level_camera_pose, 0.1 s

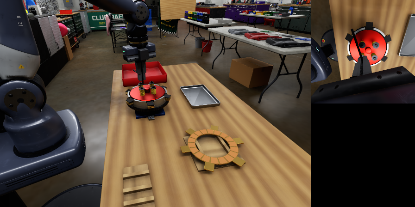R -64 254 639, 0 100 1, 88 -1 47, 4. Base. Camera 1228, -2 51 86, 100 4 0
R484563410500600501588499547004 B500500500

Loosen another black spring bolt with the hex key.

R486563412501600500600499504000
